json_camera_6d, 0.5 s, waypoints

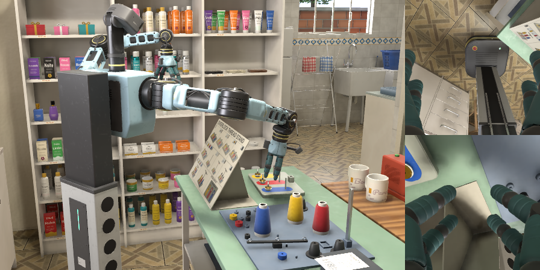R 261 145 1655, -19 94 27, -15 24 -96, 34, tips 19 -24 131, 19 26 132, -19 25 131, -19 -25 132. L -167 -245 2068, 0 97 24, 77 15 -62, 112, tips 19 66 131, 19 -66 131, -19 -66 131, -19 66 131. Base. Camera 672, -1 -97 -24
{"right": {"position": [0.261, 0.145, 1.655], "rotation": [0.969, 0.227, -0.097, -0.153, 0.245, -0.957], "gripper": 0.034, "thumb": [0.019, -0.024, 0.131], "index": [0.019, 0.026, 0.132], "middle": [-0.019, 0.025, 0.131], "ring": [-0.019, -0.025, 0.132]}, "left": {"position": [-0.167, -0.245, 2.068], "rotation": [0.640, -0.185, 0.746, 0.769, 0.148, -0.622], "gripper": 0.112, "thumb": [0.019, 0.066, 0.131], "index": [0.019, -0.066, 0.131], "middle": [-0.019, -0.066, 0.131], "ring": [-0.019, 0.066, 0.131]}, "base": [0.000, 0.000, 0.000]}

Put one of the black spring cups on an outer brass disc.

{"right": {"position": [0.194, 0.167, 1.472], "rotation": [0.983, 0.096, -0.154, -0.172, 0.236, -0.956], "gripper": 0.028, "thumb": [0.019, -0.022, 0.131], "index": [0.019, 0.023, 0.132], "middle": [-0.019, 0.022, 0.131], "ring": [-0.019, -0.022, 0.132]}, "left": {"position": [-0.168, -0.245, 2.068], "rotation": [0.640, -0.186, 0.746, 0.769, 0.149, -0.622], "gripper": 0.112, "thumb": [0.019, 0.066, 0.131], "index": [0.019, -0.066, 0.131], "middle": [-0.019, -0.066, 0.131], "ring": [-0.019, 0.066, 0.131]}, "base": [0.000, 0.000, 0.000]}
